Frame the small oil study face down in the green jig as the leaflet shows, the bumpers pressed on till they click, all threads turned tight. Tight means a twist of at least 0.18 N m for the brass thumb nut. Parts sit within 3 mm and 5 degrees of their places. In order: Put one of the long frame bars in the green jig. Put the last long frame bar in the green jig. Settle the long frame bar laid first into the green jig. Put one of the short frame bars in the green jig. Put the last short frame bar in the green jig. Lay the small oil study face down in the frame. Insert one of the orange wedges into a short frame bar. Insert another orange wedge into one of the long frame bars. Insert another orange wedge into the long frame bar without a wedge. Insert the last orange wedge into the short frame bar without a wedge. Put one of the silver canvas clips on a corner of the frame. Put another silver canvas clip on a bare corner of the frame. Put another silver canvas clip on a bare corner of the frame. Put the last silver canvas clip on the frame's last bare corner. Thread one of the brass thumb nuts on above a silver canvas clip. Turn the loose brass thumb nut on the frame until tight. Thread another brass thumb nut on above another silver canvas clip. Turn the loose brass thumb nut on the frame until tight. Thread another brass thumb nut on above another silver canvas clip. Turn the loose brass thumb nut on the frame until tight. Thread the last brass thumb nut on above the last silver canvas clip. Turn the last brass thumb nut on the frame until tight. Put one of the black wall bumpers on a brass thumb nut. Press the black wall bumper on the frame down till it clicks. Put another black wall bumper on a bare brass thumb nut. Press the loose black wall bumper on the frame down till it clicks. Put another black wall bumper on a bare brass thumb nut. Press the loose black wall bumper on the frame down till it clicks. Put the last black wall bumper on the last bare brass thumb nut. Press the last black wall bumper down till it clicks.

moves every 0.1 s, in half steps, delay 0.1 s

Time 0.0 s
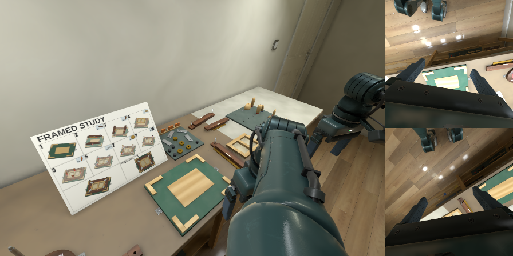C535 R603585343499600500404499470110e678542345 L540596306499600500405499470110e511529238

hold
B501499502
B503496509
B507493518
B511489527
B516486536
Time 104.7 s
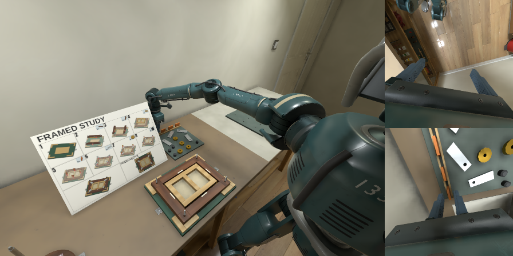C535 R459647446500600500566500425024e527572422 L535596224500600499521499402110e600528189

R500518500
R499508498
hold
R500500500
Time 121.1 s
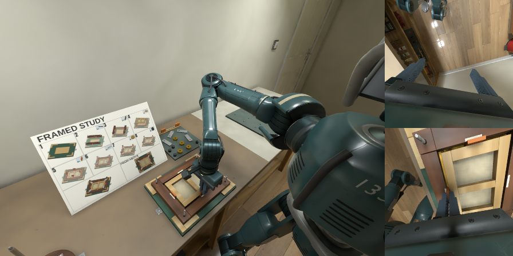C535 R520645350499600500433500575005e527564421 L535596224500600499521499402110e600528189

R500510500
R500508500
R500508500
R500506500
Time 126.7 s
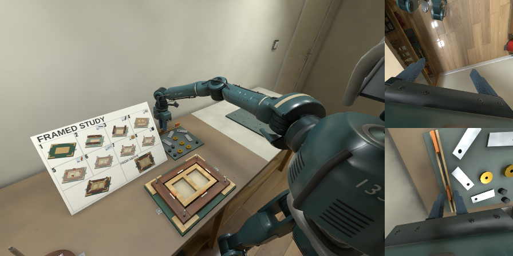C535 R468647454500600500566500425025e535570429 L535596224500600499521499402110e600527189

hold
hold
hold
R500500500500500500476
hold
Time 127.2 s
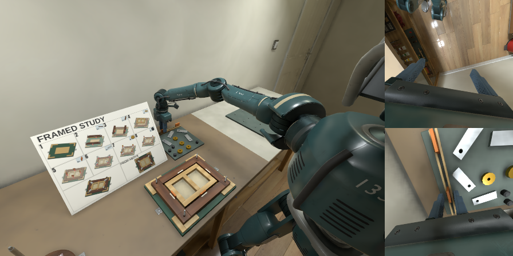C535 R468649454500600500566500425025e535571428 L535596224500600499521499402110e600527189

hold
hold
hold
hold
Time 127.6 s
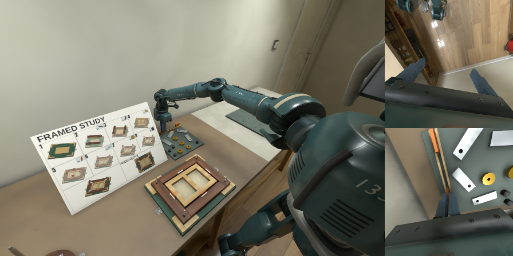C535 R468649454500600500566500425005e535571428 L535596224500600499521499402110e600527189

hold
hold
R502486499
R502470496500494500500
R507450484500480500500
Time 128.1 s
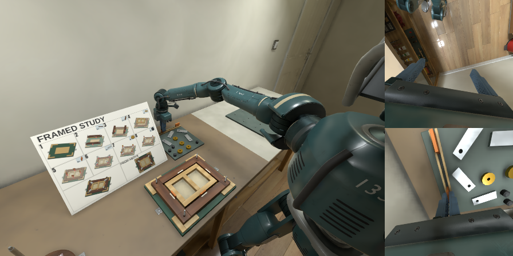C535 R468648454500600500566500425005e535571429 L535596224500600499521499402110e600527189

R513438466499464498500
R521426447497442500500
R527420432497422500500
R530418423499412498500
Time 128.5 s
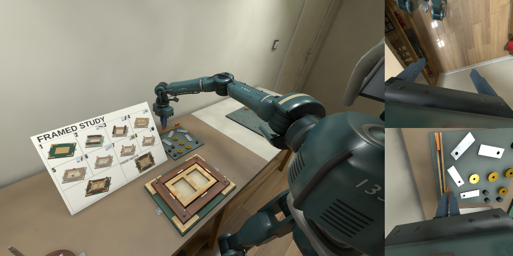C535 R471633446499600500587500450005e546565436 L535596224500600499521499402110e600527189

R529418419499408498500
R529422419499406498500
R531426418499404498500
R531442418500404497500
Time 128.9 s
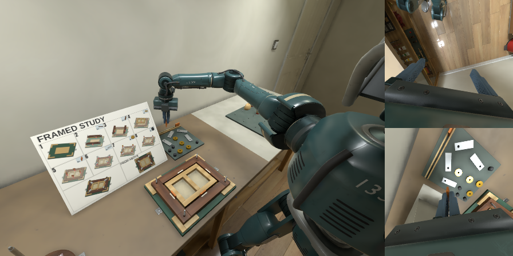C535 R477617429499600500599501515005e553564439 L535596224500600499521499402110e600527189

R529464416500406497500
R531488415497406497500
R531506418497406497500
R532526419499406498500e499498498
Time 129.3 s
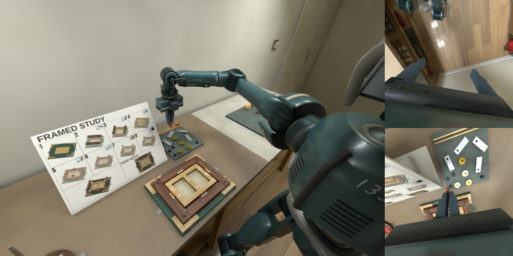C535 R484610412500600500567500574005e554564439 L535596224500600499521499402110e600527189

R531544418499406498500e497496497
R532558419497406500500e491498495
R532566419497406500500
R530568423499410498500
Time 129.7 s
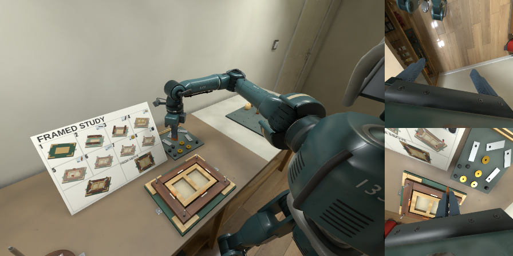C535 R491620395500600500505500600005e552564438 L535596224500600499521499402110e600528189

R528564430499420498500
R524556441497432500500
R520550452497442500500
R513542466500458500500
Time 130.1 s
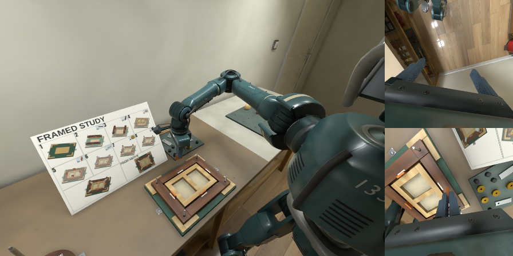C535 R496633382500600500452500588005e546564435 L535596224500600499521499402110e600528189

R510534474500470500500
R507526484500482500500
R505518491500488500500
R502512496
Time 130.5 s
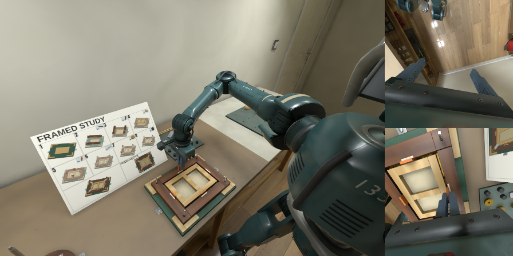C535 R498639377500600500436500577005e543565434 L535596224500600499521499402110e600528189

R499508498
R500506500
hold
hold
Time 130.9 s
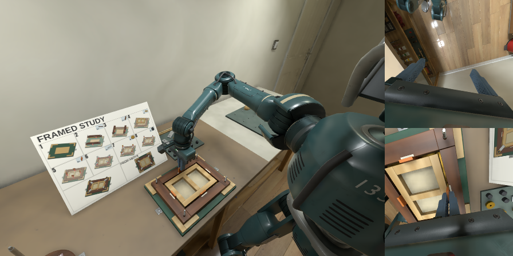C535 R498641376500600500434500575005e542565433 L535596224500600499521499402110e600528189

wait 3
R497502500497500500500
R497506500496500501500
R500510500
R500512500
